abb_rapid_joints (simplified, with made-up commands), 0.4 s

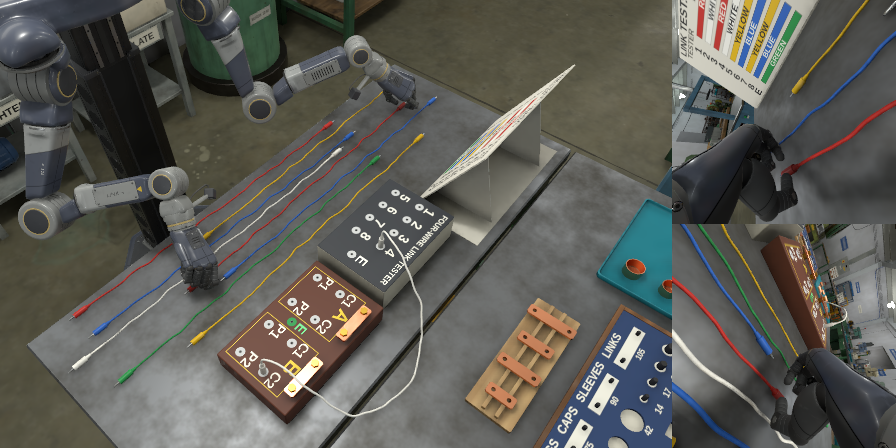R joints 58 31 -92 107 -9 -87 28, 468 -221 12, 2 -44 -90, 100 4 0, 9, tips 17 30 107, 18 64 108, 6 44 75, -10 40 66, -21 39 60. L joints 22 26 32 86 -4 -64 -52, 435 582 12, -10 42 -90, -97 -25 0, 10, tips 17 -29 107, 18 -64 108, 6 -44 74, -10 -40 66, -21 -39 60. Torso joints 555. Base. Camera 1149 -499 1058, -42 46 -78, 74 67 -1
T_ROB_R: MoveAbsJ [58.1,31.5,-92.4,107.3,-8.8,-86.6,28.0], v10, fine, tool0;
T_ROB_R: g_MoveTo 9.4;
T_ROB_R: Set_thumb [17.4,29.6,106.6];
T_ROB_R: Set_index [17.6,64.2,107.5];
T_ROB_R: Set_middle [6.3,43.7,74.6];
T_ROB_R: Set_ring [-9.8,40.2,66.0];
T_ROB_R: Set_little [-21.3,39.0,59.5];
T_ROB_L: MoveAbsJ [22.4,25.8,32.4,85.9,-4.5,-64.4,-51.7], v10, fine, tool0;
T_ROB_L: g_MoveTo 9.5;
T_ROB_L: Set_thumb [17.4,-29.4,106.7];
T_ROB_L: Set_index [17.9,-64.3,108.1];
T_ROB_L: Set_middle [6.1,-43.6,74.0];
T_ROB_L: Set_ring [-9.9,-40.1,66.4];
T_ROB_L: Set_little [-21.3,-39.2,59.9];
Set_torso [554.6];
Set_base [0.0,0.0,0.0];

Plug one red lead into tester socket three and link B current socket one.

T_ROB_R: MoveAbsJ [60.0,30.4,-95.0,104.9,-10.1,-83.2,28.8], v50, fine, tool0;
T_ROB_R: g_MoveTo 9.5;
T_ROB_R: Set_thumb [17.4,29.4,106.7];
T_ROB_R: Set_index [17.4,64.3,107.6];
T_ROB_R: Set_middle [6.3,43.7,74.7];
T_ROB_R: Set_ring [-9.9,40.5,65.8];
T_ROB_R: Set_little [-21.4,39.3,59.2];
T_ROB_L: MoveAbsJ [22.3,24.6,32.4,83.7,-4.2,-61.2,-51.8], v50, fine, tool0;
T_ROB_L: g_MoveTo 9.2;
T_ROB_L: Set_thumb [17.4,-29.3,106.7];
T_ROB_L: Set_middle [6.0,-43.8,73.7];
T_ROB_L: Set_ring [-9.9,-40.2,66.5];
T_ROB_L: Set_little [-20.6,-39.2,59.3];
